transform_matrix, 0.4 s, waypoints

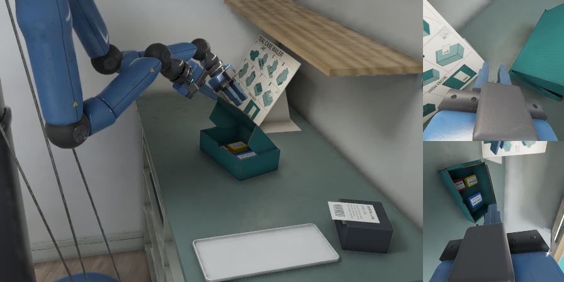R 506 38 239, 77 22 -60, 58 15 80, 0. L 658 216 144, 60 -37 -71, -72 -63 -29, 23. Base. Camera 159 -1195 735, 24 86 -45, 97 -25 5
right matrix: -0.268 0.583 0.767 0.506 0.963 0.152 0.221 0.038 0.012 0.798 -0.602 0.239; gripper: 0.000
left matrix: 0.343 -0.721 0.602 0.658 -0.685 -0.630 -0.365 0.216 0.643 -0.287 -0.710 0.144; gripper: 0.023
base: 0.000 0.000 0.000

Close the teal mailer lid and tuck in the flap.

right matrix: -0.317 0.515 0.797 0.512 0.949 0.174 0.265 0.037 -0.002 0.839 -0.543 0.238
left matrix: 0.237 -0.824 0.514 0.715 -0.863 -0.421 -0.278 0.160 0.445 -0.378 -0.812 0.134; gripper: 0.092
